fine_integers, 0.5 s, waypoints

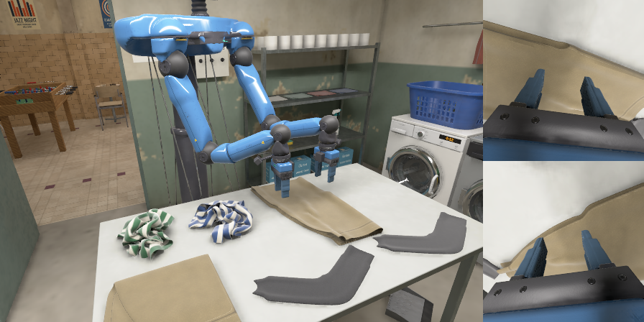R 503 -115 941, 7 -4 -100, -78 63 -8, 58. L 591 94 941, 1 -2 -100, 93 -37 2, 60. Base. Camera 961 -963 1476, -56 73 -39, 80 60 -3
50339,-11466,94140,-13337,27876,-1084,5767,59098,9401,94150,25789,17551,-52,5991,0,0,0

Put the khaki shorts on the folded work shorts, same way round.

49674,-11121,94211,-15459,26763,-1173,6067,60773,10240,94254,27225,15648,25,5993,-13,-15,1
